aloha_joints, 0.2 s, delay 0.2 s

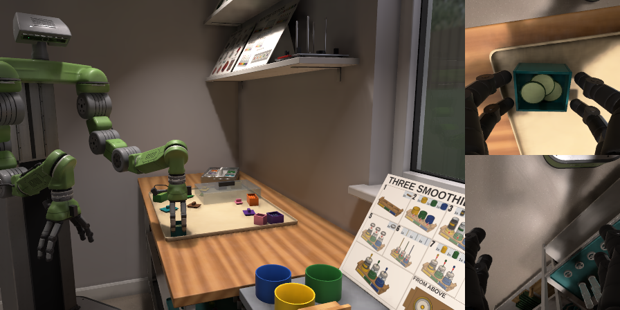R joints 6 -37 72 78 119 149 23, 399 -230 37, 0 0 -100, 0 100 0, 126, tips 18 -74 147, 18 74 147, -18 74 147, -18 -74 147. L joints -14 24 35 48 129 136 89, 598 72 40, -1 1 -100, -60 80 1, 71, tips 19 44 146, 18 -43 146, -18 -44 146, -18 44 146. Torso joints 627. Base. Camera 1331 -917 480, -45 88 -16, 89 46 -1
[-0.240, 0.421, 0.603, 0.831, 2.248, 2.372, 1.558, 0.57, 0.019, 0.044, 0.146, 0.018, -0.043, 0.146, -0.018, -0.044, 0.146, -0.018, 0.044, 0.146, 0.101, -0.650, 1.263, 1.362, 2.075, 2.603, 0.404, 1.00, 0.018, -0.074, 0.147, 0.018, 0.074, 0.147, -0.018, 0.074, 0.147, -0.018, -0.074, 0.147, 0.627, 0.000, 0.000, 0.000]

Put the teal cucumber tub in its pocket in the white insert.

[-0.240, 0.419, 0.604, 0.833, 2.248, 2.371, 1.559, 0.49, 0.019, 0.039, 0.146, 0.018, -0.038, 0.146, -0.018, -0.039, 0.146, -0.018, 0.038, 0.146, 0.101, -0.649, 1.263, 1.362, 2.075, 2.603, 0.404, 1.00, 0.018, -0.074, 0.147, 0.018, 0.074, 0.147, -0.018, 0.074, 0.147, -0.018, -0.074, 0.147, 0.627, 0.000, 0.000, 0.000]
